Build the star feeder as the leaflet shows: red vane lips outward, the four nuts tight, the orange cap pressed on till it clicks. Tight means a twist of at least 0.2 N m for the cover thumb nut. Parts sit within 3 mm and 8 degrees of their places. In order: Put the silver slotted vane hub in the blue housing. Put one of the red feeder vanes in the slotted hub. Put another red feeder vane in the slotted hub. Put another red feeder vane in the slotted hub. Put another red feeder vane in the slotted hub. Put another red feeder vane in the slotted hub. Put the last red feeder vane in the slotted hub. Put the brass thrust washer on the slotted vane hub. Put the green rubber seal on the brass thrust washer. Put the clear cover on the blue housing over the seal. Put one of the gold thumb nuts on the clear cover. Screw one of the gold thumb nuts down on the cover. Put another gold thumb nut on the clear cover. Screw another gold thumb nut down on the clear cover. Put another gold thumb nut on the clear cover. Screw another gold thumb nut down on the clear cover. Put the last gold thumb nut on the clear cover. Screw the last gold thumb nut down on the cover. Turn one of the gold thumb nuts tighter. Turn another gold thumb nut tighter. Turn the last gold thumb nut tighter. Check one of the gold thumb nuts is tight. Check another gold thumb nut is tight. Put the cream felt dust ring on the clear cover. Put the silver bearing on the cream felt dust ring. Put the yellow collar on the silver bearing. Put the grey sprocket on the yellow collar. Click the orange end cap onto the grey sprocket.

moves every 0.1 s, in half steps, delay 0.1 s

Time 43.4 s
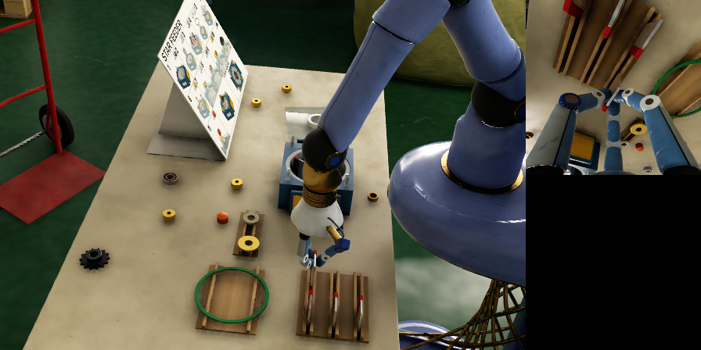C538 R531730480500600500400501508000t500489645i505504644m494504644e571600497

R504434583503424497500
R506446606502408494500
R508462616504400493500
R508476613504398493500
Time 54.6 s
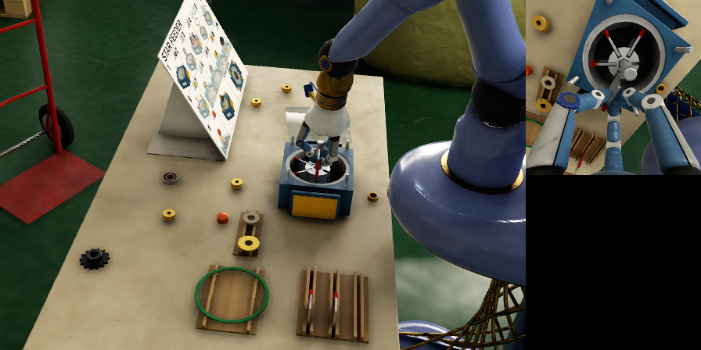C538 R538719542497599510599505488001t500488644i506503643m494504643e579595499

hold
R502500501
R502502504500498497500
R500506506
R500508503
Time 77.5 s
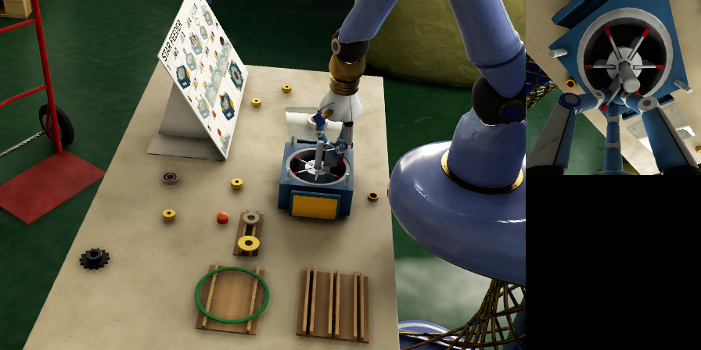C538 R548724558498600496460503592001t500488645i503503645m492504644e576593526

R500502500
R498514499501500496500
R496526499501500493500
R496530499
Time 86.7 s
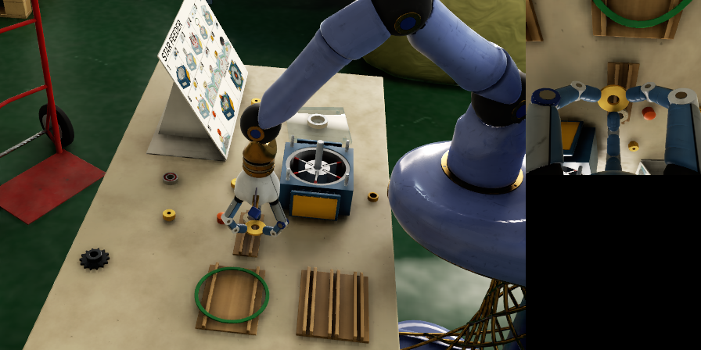C538 R506737510499600500417499556036t500473633i523514633m479513632e556613499

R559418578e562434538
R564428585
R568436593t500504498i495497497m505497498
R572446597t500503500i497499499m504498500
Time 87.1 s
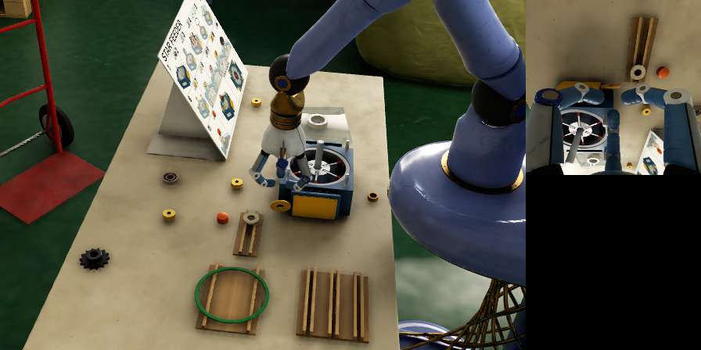C538 R518721526499600500417499556024t500478631i517509630m484509629e569599508

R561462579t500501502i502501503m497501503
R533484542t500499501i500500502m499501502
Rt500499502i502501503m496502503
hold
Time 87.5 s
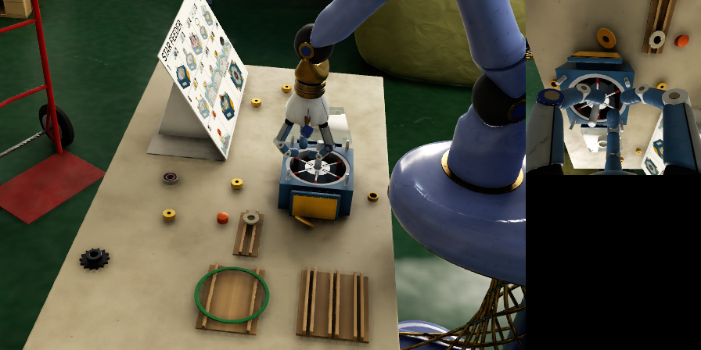C538 R528715539499600500417500556023t500479632i517510632m484509631e579592516

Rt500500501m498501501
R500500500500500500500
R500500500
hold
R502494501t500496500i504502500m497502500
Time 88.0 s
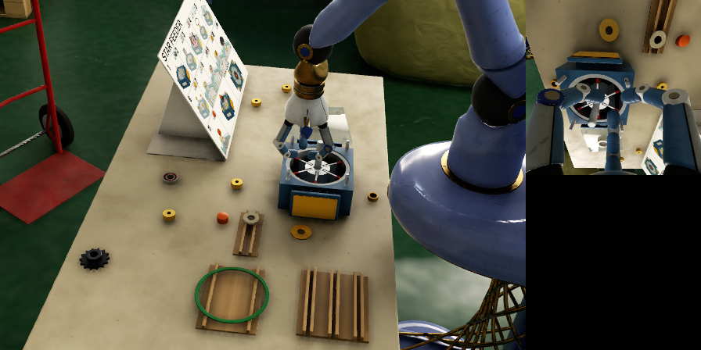C538 R528715539500600500417500556025t500479633i518510633m482510633e578592516

R500480500t500491500i509505500m492505500
R500466500t500489501i510506501m490506501
R502454501
R502452501
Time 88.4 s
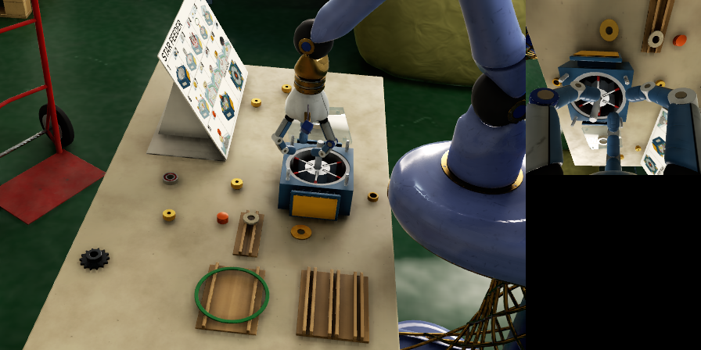C538 R528711539500600500417500556041t500471633i525514633m475514633e581590516

R500460500
R500472500
hold
hold
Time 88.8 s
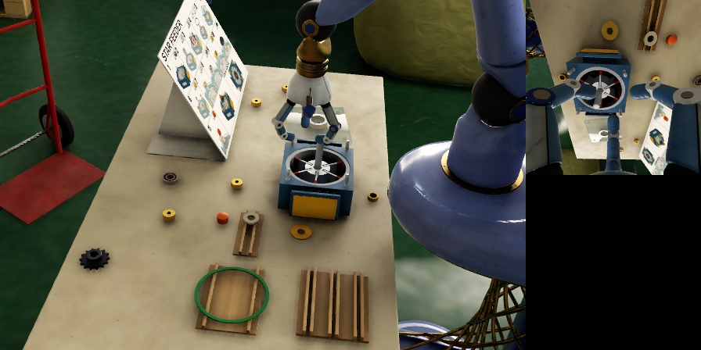C538 R528702539500600500417500556050t500467634i528516634m471517634e588588518

hold
R499508489500494500500t500500501i501501501m500500501
R501520474500486500500
R500542455500468500500
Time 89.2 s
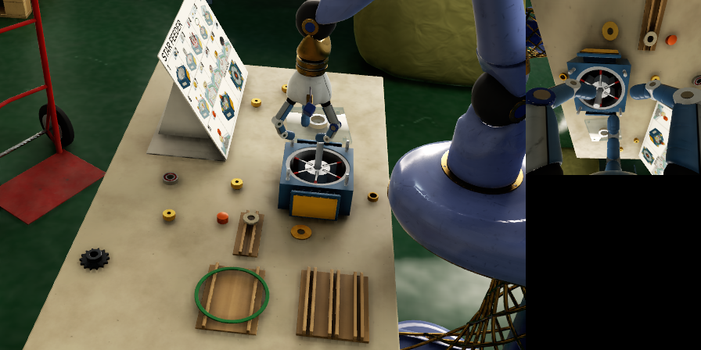C538 R528703538500600500416500555050t500467634i528516634m471517634e588588517

R499564441500448500500
R498582426500428500500
R499592422500418500500
R503600436499426502500
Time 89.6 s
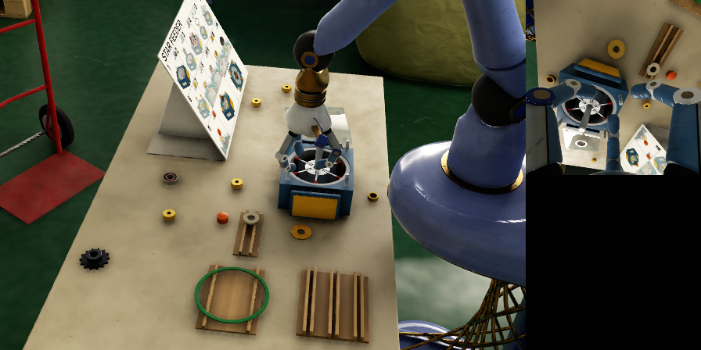C538 R528718524501600501401500515050t500467635i529517635m471517634e577593512

R504598459499444502500
R504580480499468502500
R502558491
R501530498
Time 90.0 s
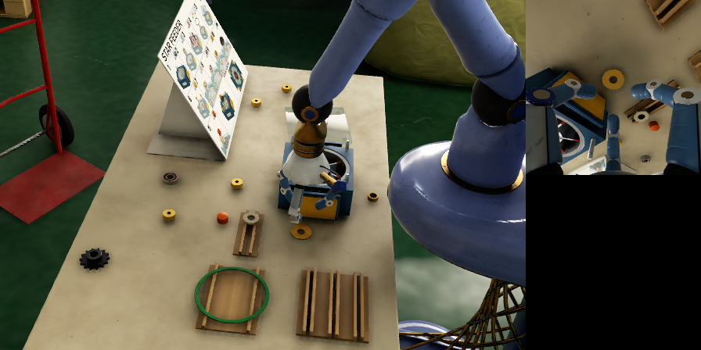C538 R528735517501600501402501482050t500467635i529517635m471517634e566600511

hold
hold
hold
R500518500
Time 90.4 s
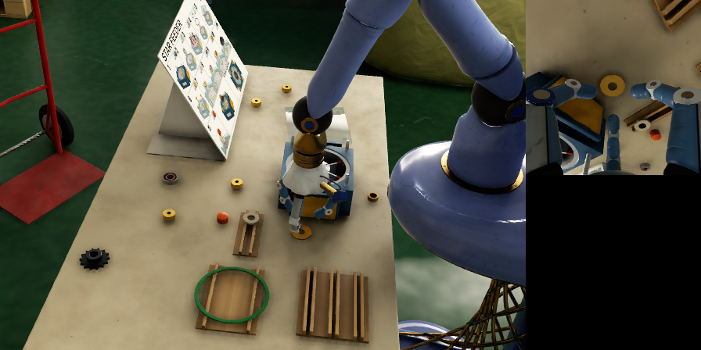C538 R529739517500600500402500481050t500467635i529517635m471517634e563602511

R502536501
R500542503
R499538502
R500524500
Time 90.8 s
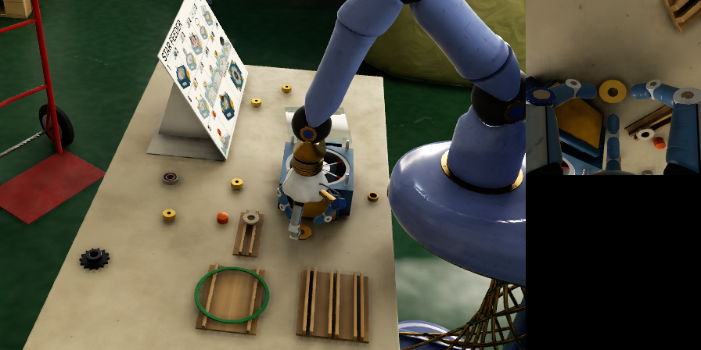C538 R529745517500600501402500481050t500467635i529517635m471517634e559606512

hold
hold
hold
R500500500
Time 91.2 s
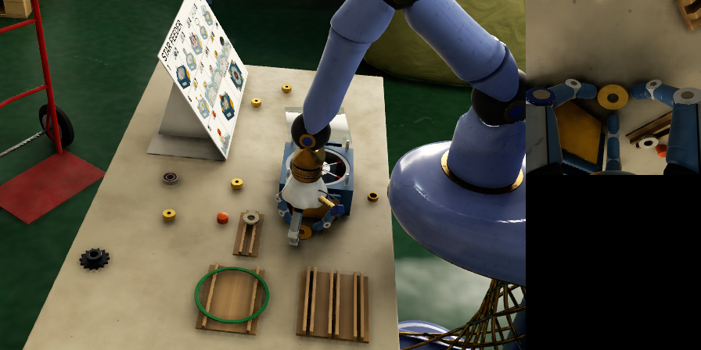C538 R529748517500600500402500481050t500467635i529517635m471517634e556608512

R500504500
R500508500
R500512500
R500512500
R500500500
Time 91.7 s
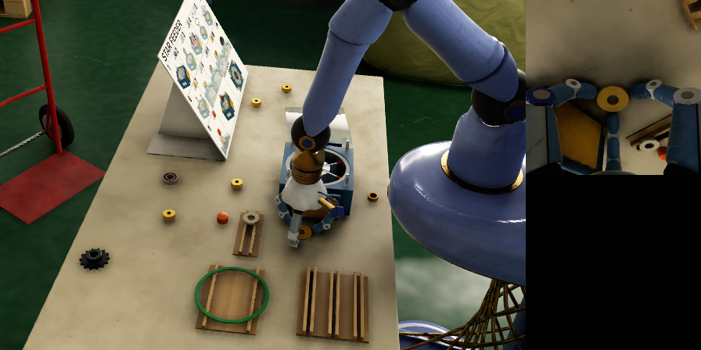C538 R529749517500600500402500481050t500467634i529517634m471517634e555609513

Rt500499500m499500500
hold
hold
Ri500499500
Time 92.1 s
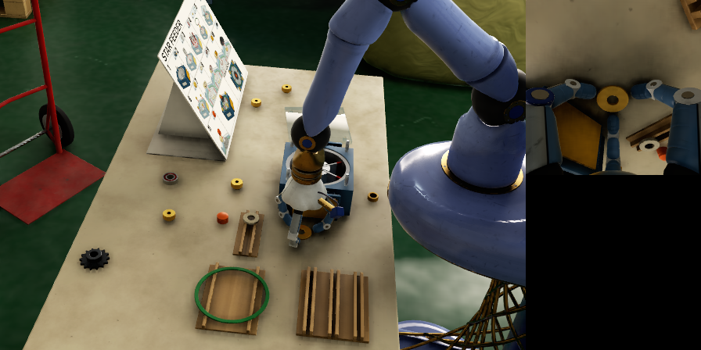C538 R529749517500600500402500481051t500466634i529517634m471517634e555609513

hold
Rt500503498i498498498m502499498
R500502500t500508498i493496498m507496498
R500504500t500506500i496498500m505498500
Rt500501499i497499498m503498498
Rt500501499i497498498m503498498
Rt500505498i493496497m507496497
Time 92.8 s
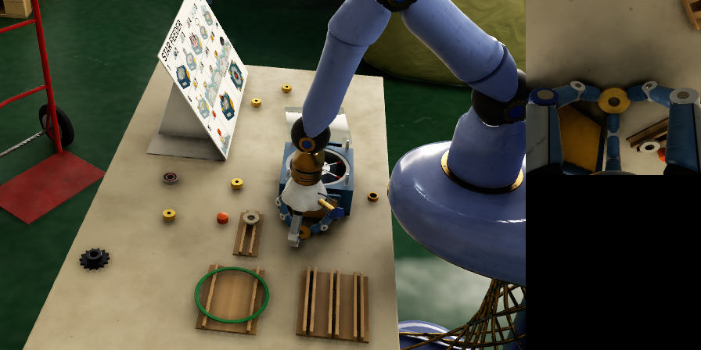C538 R529750517500600500402500481039t500472632i524514632m476514632e555610513

Rt500506499m506497499
Rm506497499
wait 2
R500496500
R500490500
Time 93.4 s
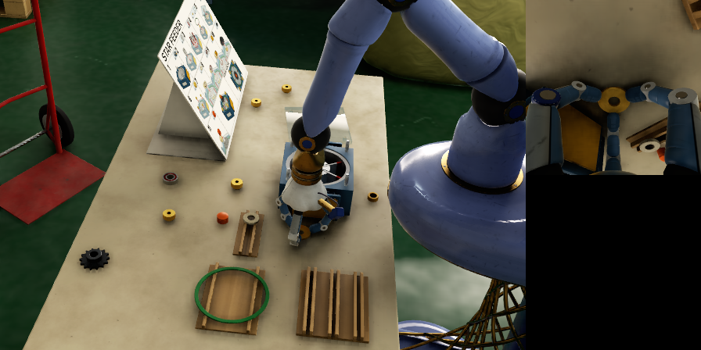C538 R529750517500600500402500481036t500474633i523513632m477513632e555610513

R500484500
R500482500
R500488500
hold
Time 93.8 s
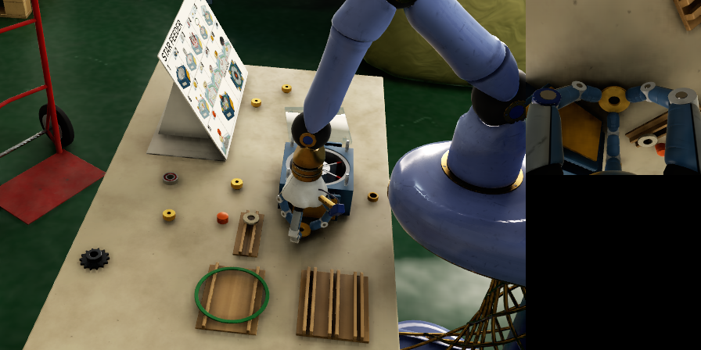C538 R529747517500600500402500481036t500474633i523513632m477513633e557608512

hold
R502476501
R502448504
R503418508
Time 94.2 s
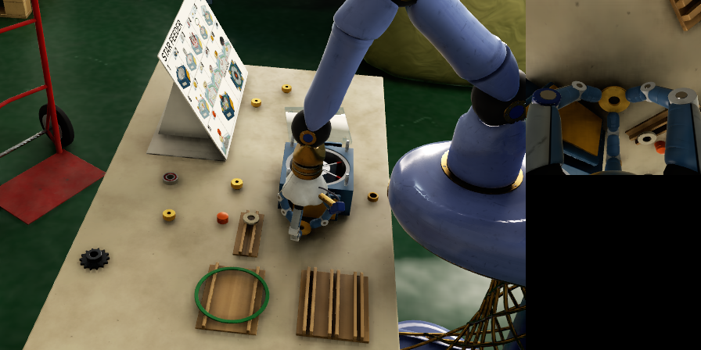C538 R529745517500600500402500481036t500474633i523513632m477513633e559606512

R506400518
R511394539
R519402564m506497496
R524422592
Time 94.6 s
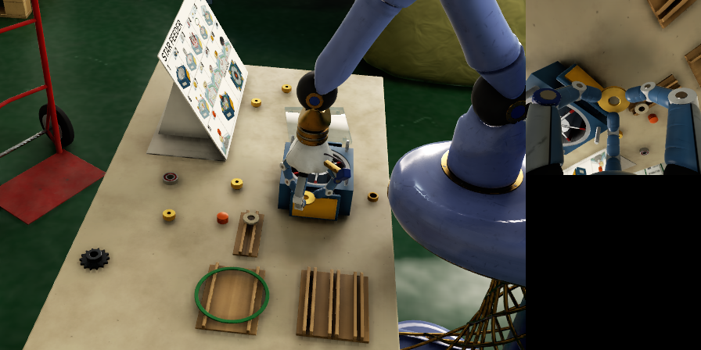C538 R530723523499600500402499481036t500474633i523513632m477513633e579592517

R529444607
R529468610
R527484603
R521502576
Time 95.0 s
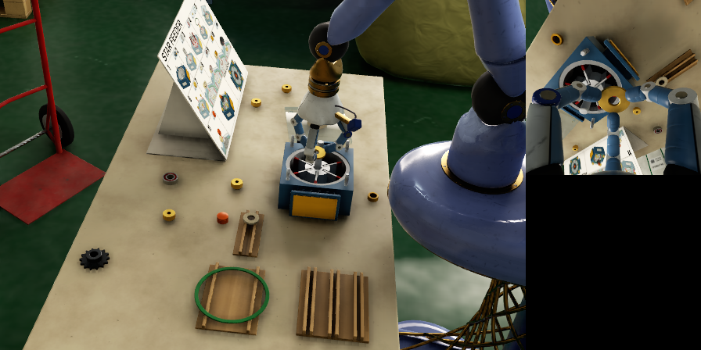C538 R536713541499600500402499481036t500474633i523513632m478513632e586588524

R514512551
R507512525
hold
hold
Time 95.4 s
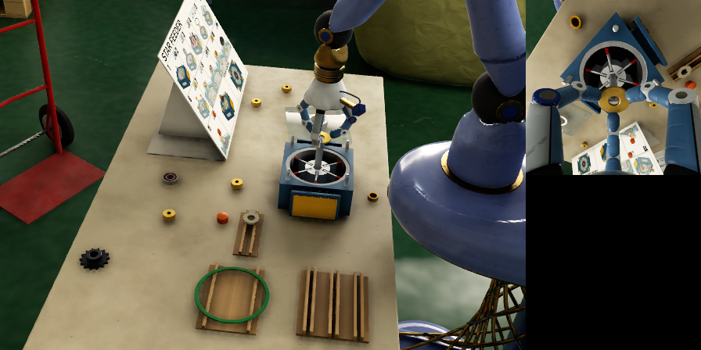C538 R539714553500600500402500481036t500474633i523513632m478513632e585589528

R500500500
Ri494498498
R500502500
R498504499
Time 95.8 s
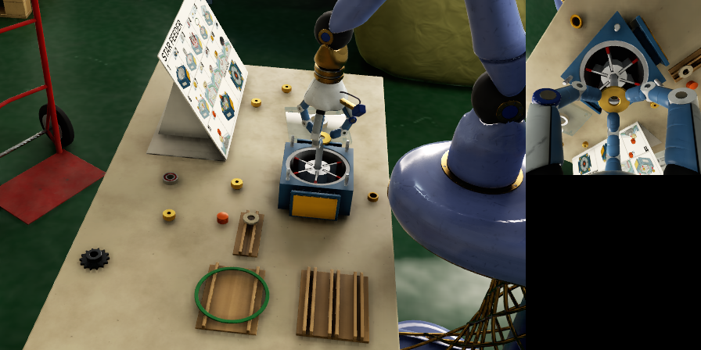C538 R539714553500600500402500481036t500474633i523513633m478513632e585589528

R498508499
R500510500
R502510501
R500510500
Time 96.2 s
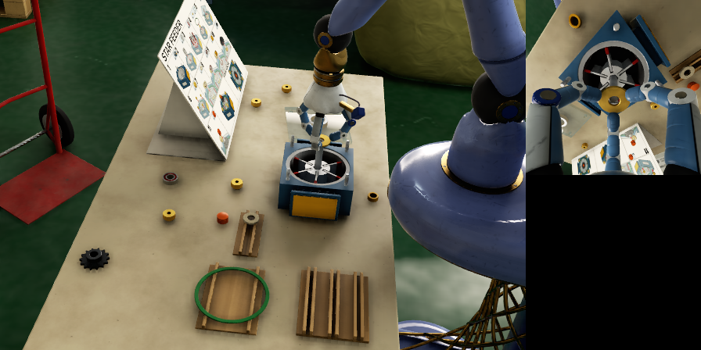C538 R539716553500600500402500481036t500474633i523513633m478513632e583589528

R500510500
R500506500
R500502500
hold
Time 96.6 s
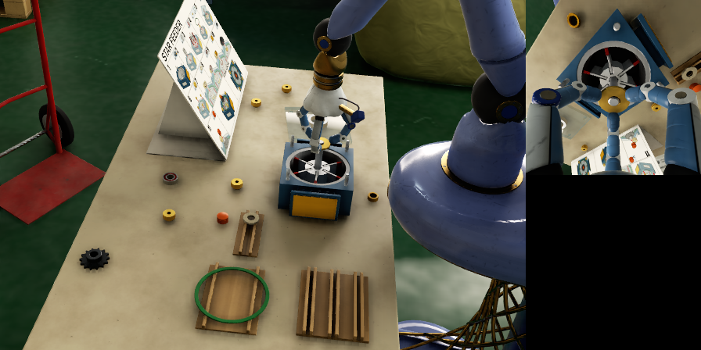C538 R539718553500600500402500481036t500474633i523513633m477513632e582590528

hold
R500518500
R500536500
R500546500
R500546500
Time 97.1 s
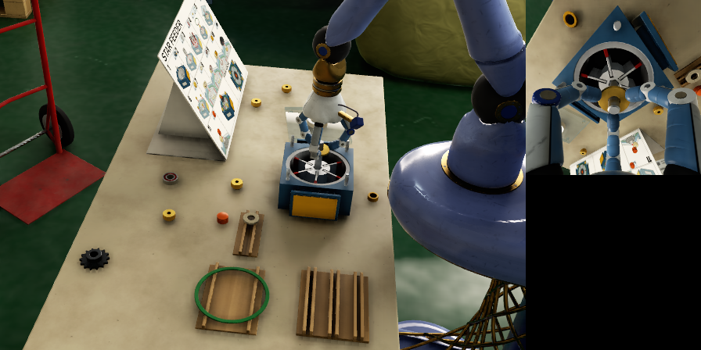C538 R539723553500600500402500481036t500474633i523513633m477513632e579592529

R500544500
R500538500t500502499i495499498m505498498
R500522500t500501499i498500499m502499499
Rt500499500i501500500m499500500
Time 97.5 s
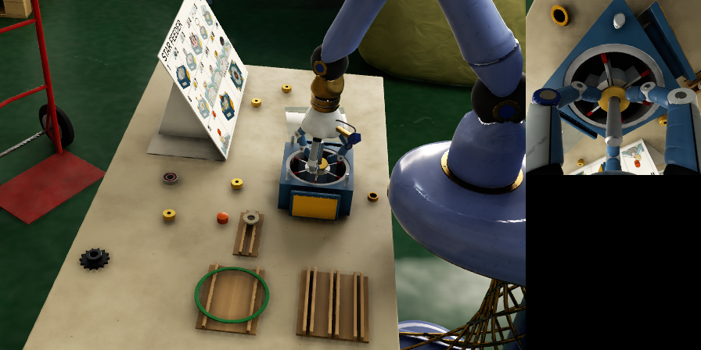C538 R539732553500600500402500481036t500474633i523513633m477513632e571596532

Rt500498500i501501500m499501500
Rt500497500i502501500m498501500
Rt500495500i505503500m495503500
hold
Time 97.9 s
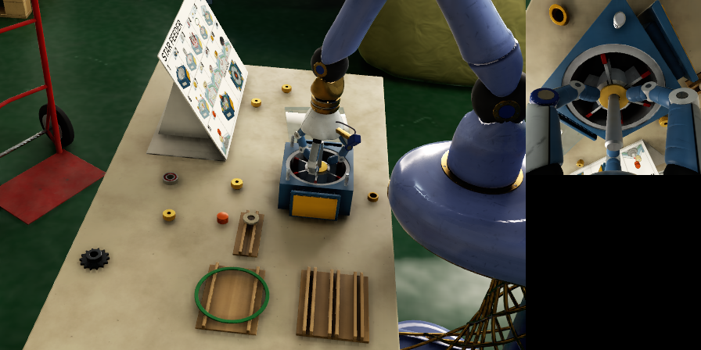C538 R539732553500600500402500481040t500472633i524514633m476514632e570597532

Rm497502500
hold
hold
R500470500e520486483
R500440500
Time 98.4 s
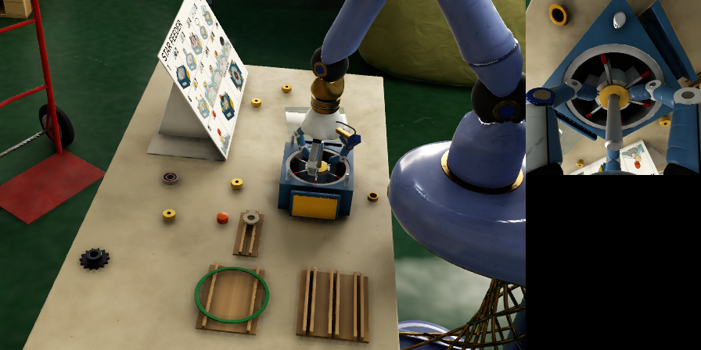C538 R539732553500600500402500481048t500468633i528516633m472516632e570597532

R501412498
R500402497t500498502i502501503m497502504
R490416481t500495507i507504510m492504510
R479446458t500487513i511506513m489507513
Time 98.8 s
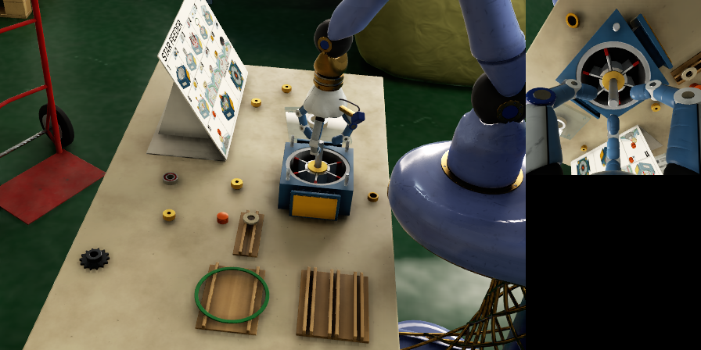C538 R539715553499600500402499481049t500468633i528517634m472516633e584589527

R459482425500498497500t500484511i514508510m486508510
R444510396498494499500t500482506i514508505m486508505
R438532382500490500500i510506501
R438542380500488500500
